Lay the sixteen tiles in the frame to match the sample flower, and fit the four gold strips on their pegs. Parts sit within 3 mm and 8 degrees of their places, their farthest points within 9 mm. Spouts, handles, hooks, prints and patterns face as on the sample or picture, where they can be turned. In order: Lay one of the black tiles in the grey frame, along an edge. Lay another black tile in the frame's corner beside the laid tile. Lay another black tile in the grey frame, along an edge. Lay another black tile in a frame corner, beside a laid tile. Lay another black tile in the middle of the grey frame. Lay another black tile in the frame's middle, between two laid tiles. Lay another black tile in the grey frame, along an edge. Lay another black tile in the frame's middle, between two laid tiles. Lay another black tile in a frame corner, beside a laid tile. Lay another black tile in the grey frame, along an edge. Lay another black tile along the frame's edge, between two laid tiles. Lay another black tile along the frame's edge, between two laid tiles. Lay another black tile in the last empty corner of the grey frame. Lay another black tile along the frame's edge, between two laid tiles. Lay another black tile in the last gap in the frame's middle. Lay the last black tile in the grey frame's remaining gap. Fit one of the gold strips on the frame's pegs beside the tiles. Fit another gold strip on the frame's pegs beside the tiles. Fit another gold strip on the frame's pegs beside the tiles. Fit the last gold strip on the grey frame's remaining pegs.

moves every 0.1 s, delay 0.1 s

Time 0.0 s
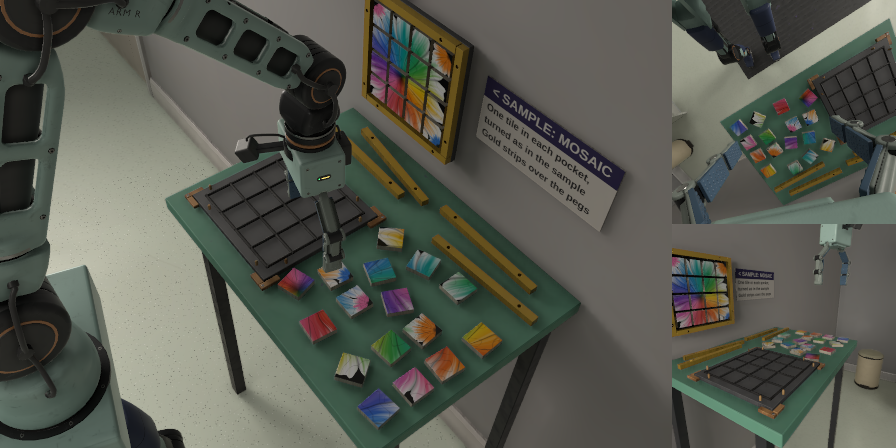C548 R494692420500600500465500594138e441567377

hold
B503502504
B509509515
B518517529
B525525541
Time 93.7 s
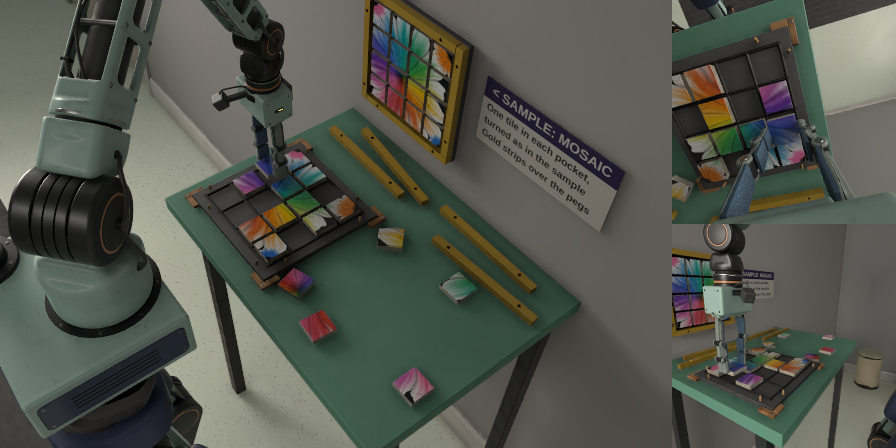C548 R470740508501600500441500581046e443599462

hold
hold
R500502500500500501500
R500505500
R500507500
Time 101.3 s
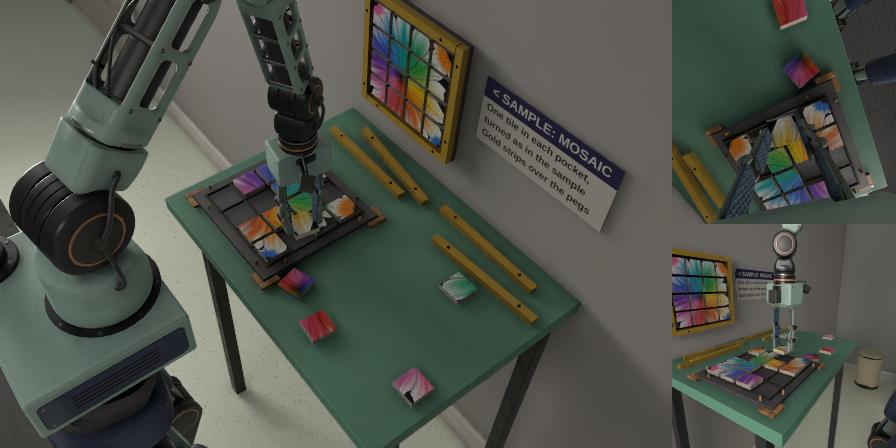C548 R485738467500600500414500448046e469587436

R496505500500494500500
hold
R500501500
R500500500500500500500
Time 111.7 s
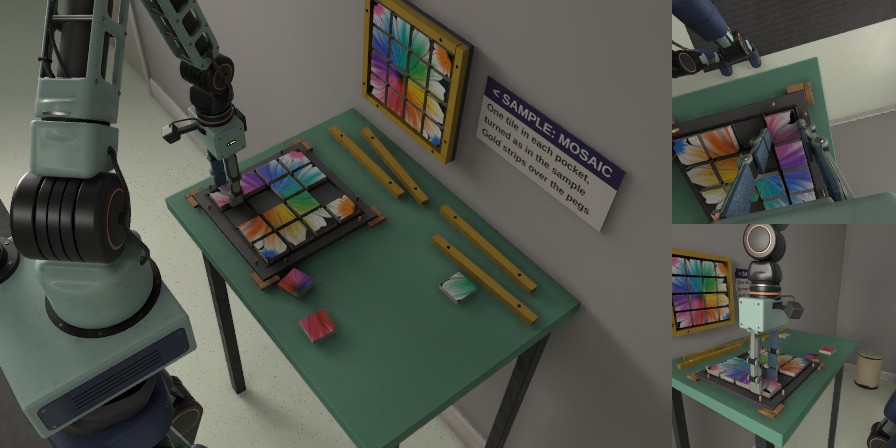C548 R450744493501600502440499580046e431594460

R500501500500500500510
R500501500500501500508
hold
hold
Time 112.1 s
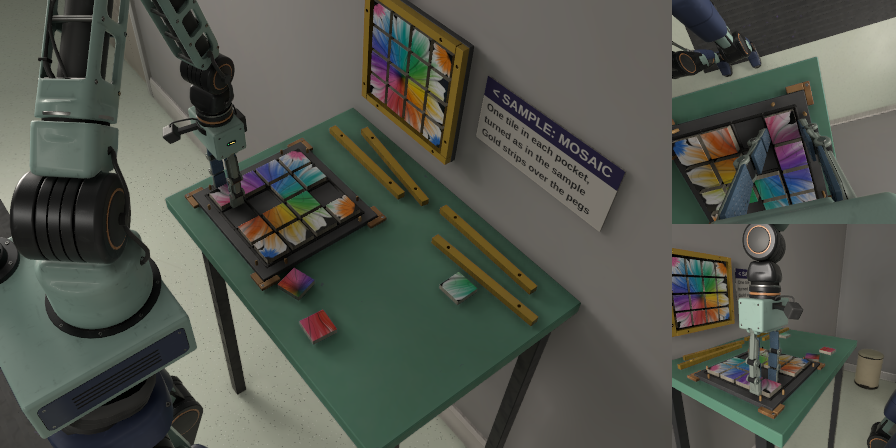C548 R450745493501600502441499581054e431595460

R500498500
R500494500
R502490497
R505487492
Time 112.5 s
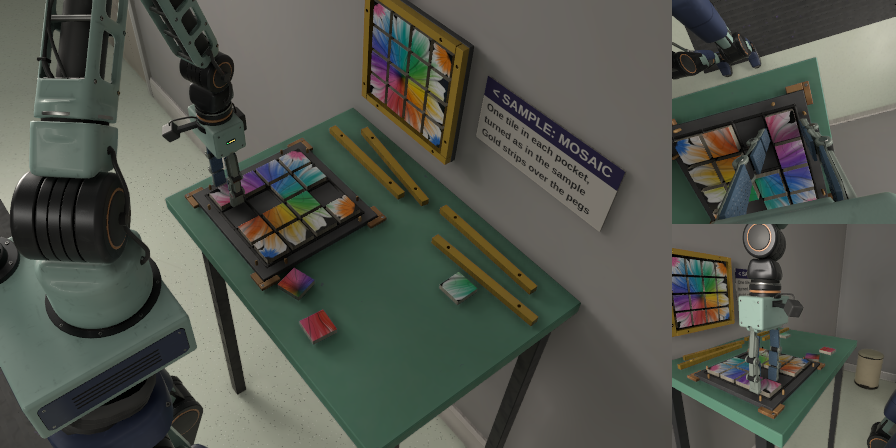C548 R450742492501600502441499581054e431593459

R511488483
R517491473500501500500
R523493463
R527495455499502500500
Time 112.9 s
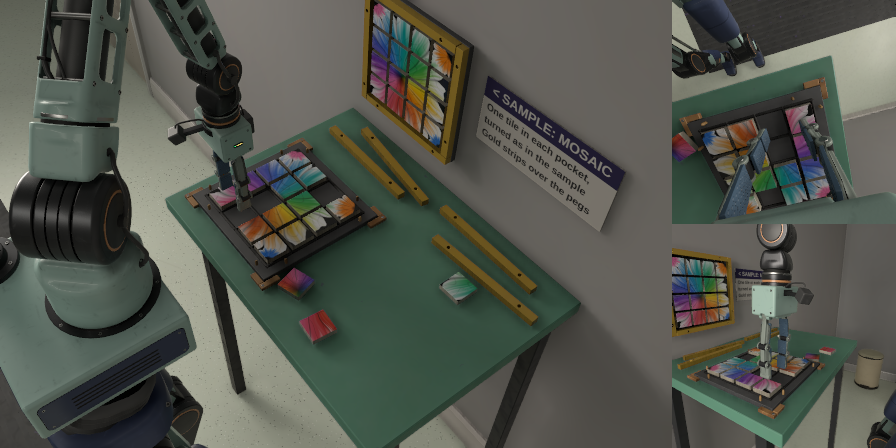C548 R457738481501600502442499581054e437587452

R530498450
R531500449499502500500
R531500449
R530500450500502500500
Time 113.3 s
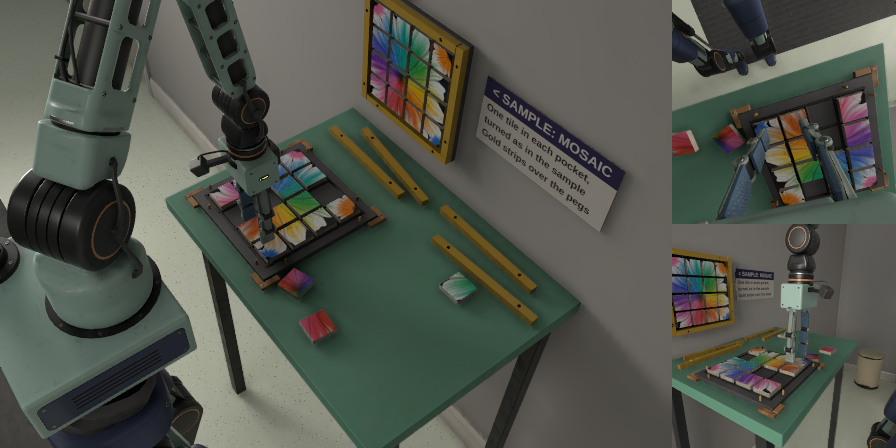C548 R470738459501600501444499583054e453583442

R531500449499502500500
R531500450499502500500
R531501450499502500500
R531501450499502500500
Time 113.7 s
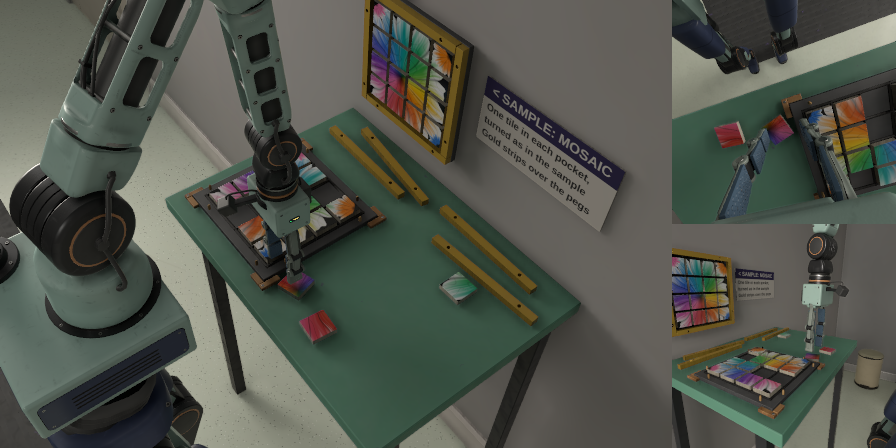C548 R484738434500600501447499585054e469581427

R527503454499502500500
R522505462499502500500
R517507473
R511510484499501499500
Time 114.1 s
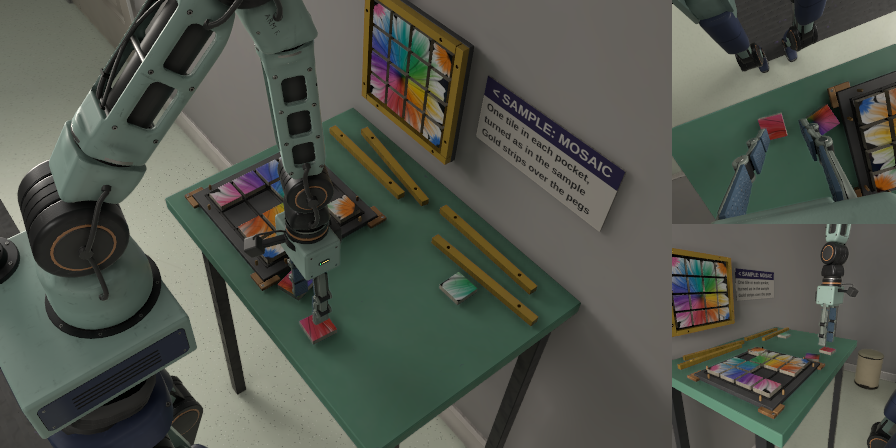C548 R493740420500600501448499586054e479583414

R505509492
hold
R500501500
hold
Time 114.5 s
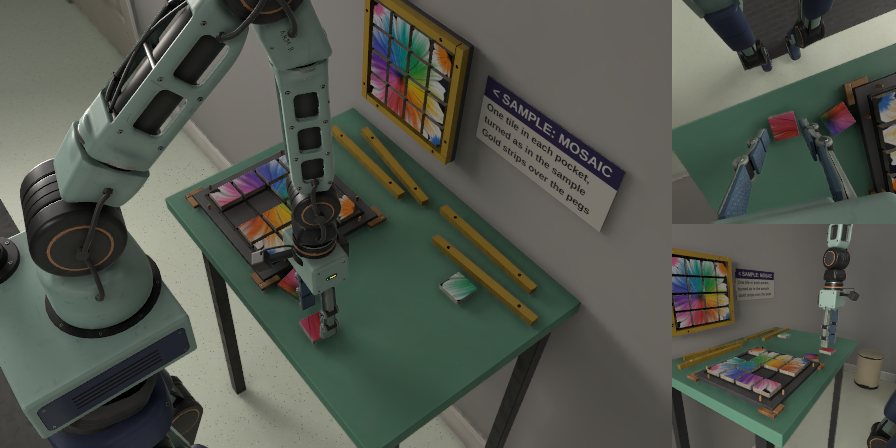C548 R494742418501600500449500586054e481585414

hold
hold
R500507500
R500514500
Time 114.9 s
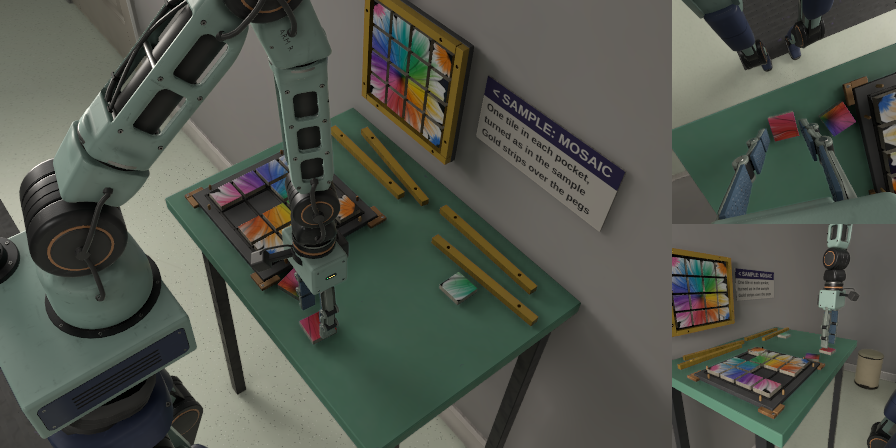C548 R494744418501600500449500586054e482586415

R501513500
R500509500
R499504500
R500501500
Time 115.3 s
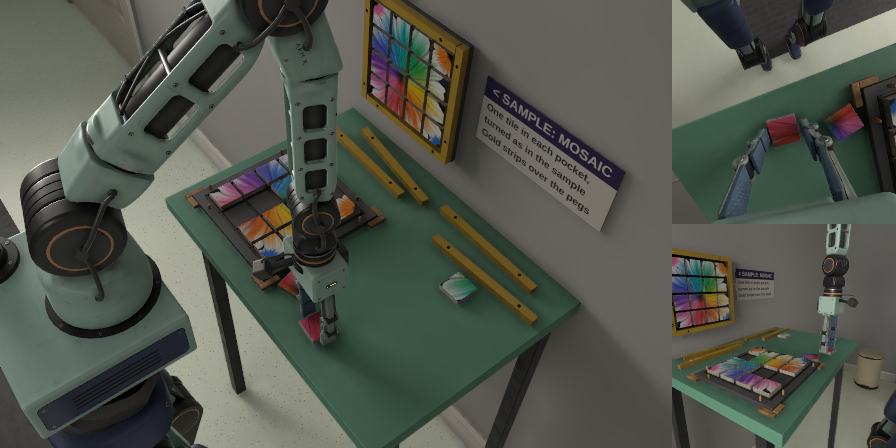C548 R494747418501600500449500586054e486590415

hold
hold
R500500500500500500460
R500500500500500500460
R500500500500500500460
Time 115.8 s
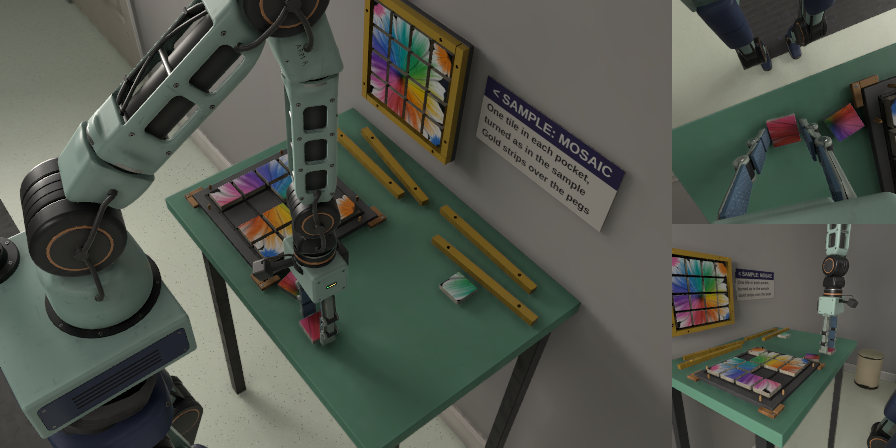C548 R494747418501600500449500586047e486590415

R500500500500500500460
R500500500500500500490
R500500500500500500490
R500499500500500500490
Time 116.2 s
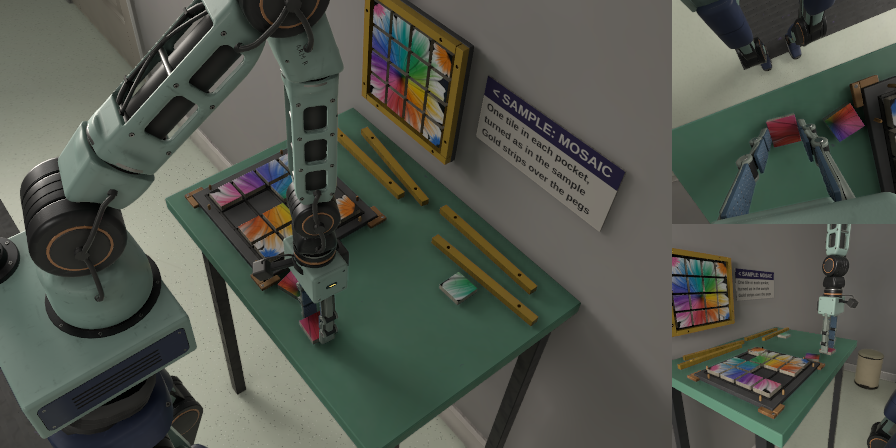C548 R494747418501600500449500586046e486590415

R500495500
R499489501500501500500
R496484505500504500500
R493482512500508500500
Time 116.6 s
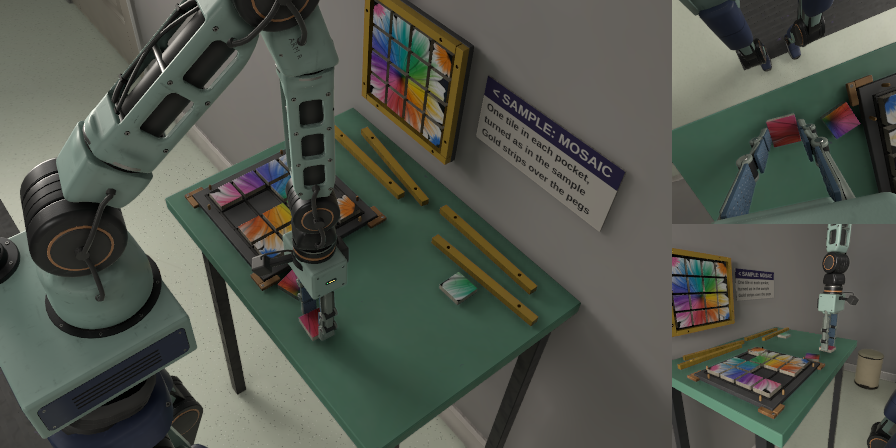C548 R493743419501600500451500587046e482586415

R487484522500515500500
R480487532500521500500
R474492540500527501500
R471495547500532501500
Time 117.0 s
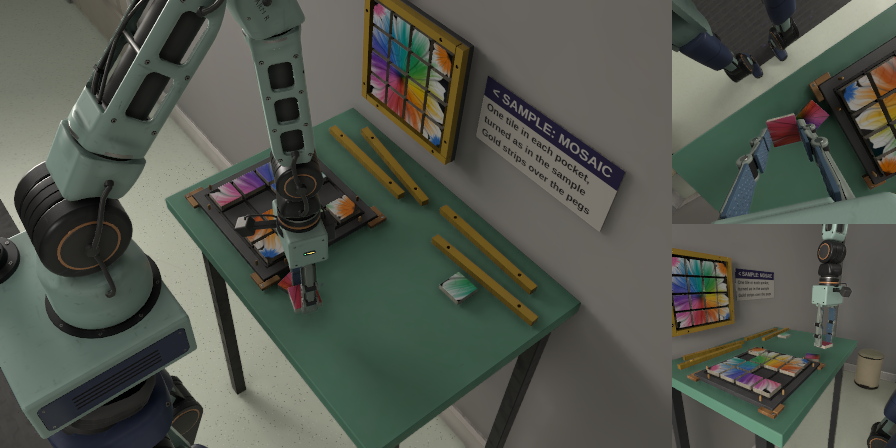C548 R485738432501600500480500598046e470581426

R470498550500533500500
R469499551500534500500e452504543
R469500550501534500500e448506540
R469500550501533500500e446508534
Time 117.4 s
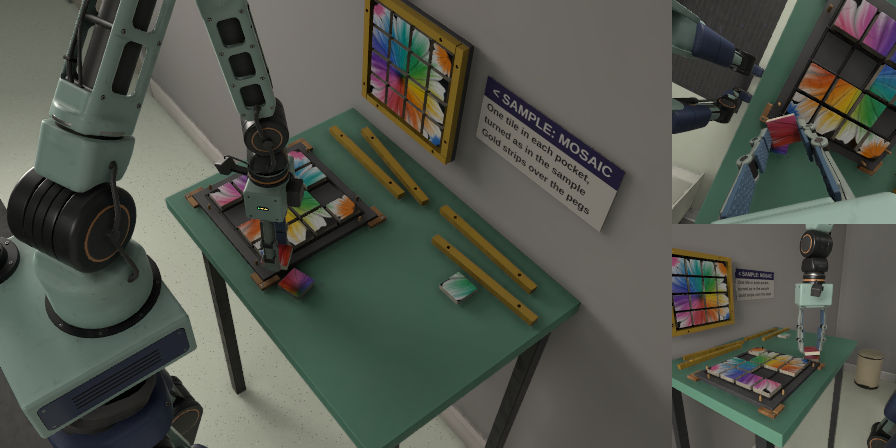C548 R471737456500600500537500593046e449583444

R468500550500533500500e444511529
R469501549500533500500e446513524
R474502542501528500500e455514518
R480503532501522500500e467513513
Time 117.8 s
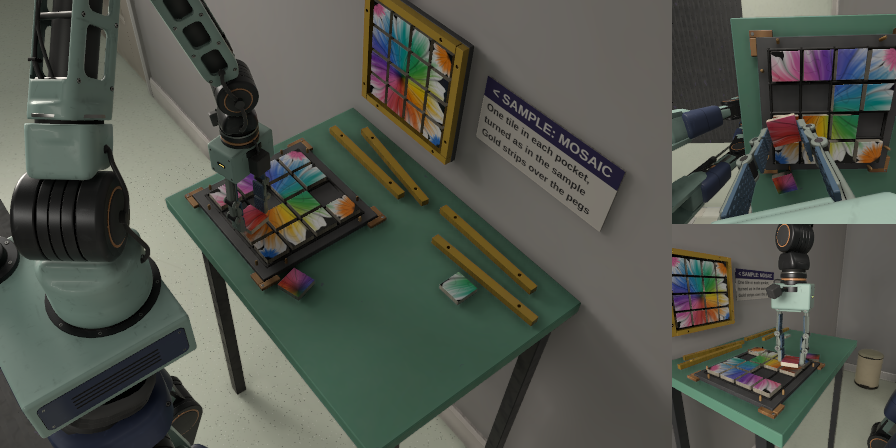C548 R460738474500600499571500571046e426589456

R487504521501515500500e482510508
R493506511501508500500e493507506
R497504505e499504503
R499501502500501500500e501501501
